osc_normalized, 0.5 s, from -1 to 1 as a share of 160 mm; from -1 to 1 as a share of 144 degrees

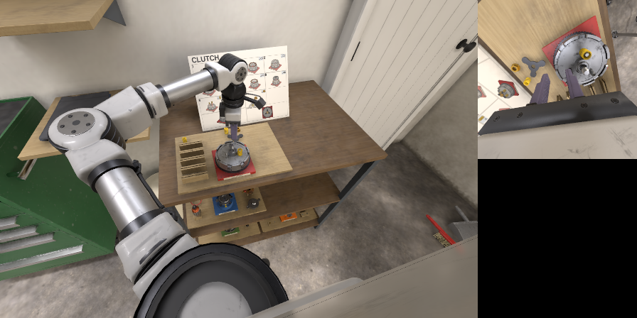R 732 -154 119, 0 0 -100, -95 32 0, 32. Camera 243 -22 582, 61 -18 -77, -29 -96 0

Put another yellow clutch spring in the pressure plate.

[0.591, 0.020, -0.270, 0.002, 0.002, 0.036, 0.42]
